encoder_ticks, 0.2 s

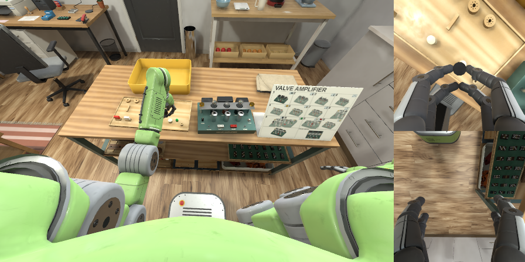R joints 71 -12 73 56 111 158 38, 217 -594 868, 0 0 -100, 100 3 0, 126, tips 18 -74 147, 18 74 147, -18 74 147, -18 -74 147. L joints -4 -8 89 30 127 130 -100, 561 191 897, 13 9 -99, 57 -82 0, 21, tips 18 18 147, 18 -19 146, -18 -8 143, -18 6 142. Torso joints 643. Base. Camera 100 1 1475, 52 2 -86, 4 -100 0
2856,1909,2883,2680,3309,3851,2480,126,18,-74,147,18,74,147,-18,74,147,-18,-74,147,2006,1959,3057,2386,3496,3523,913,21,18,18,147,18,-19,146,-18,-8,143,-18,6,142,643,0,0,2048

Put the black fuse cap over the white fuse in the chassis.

2856,1909,2882,2680,3309,3851,2480,126,18,-74,147,18,74,147,-18,74,147,-18,-74,147,1967,1940,3067,2398,3517,3509,869,6,18,10,144,18,-5,142,-18,-7,143,-18,6,143,643,0,0,2048
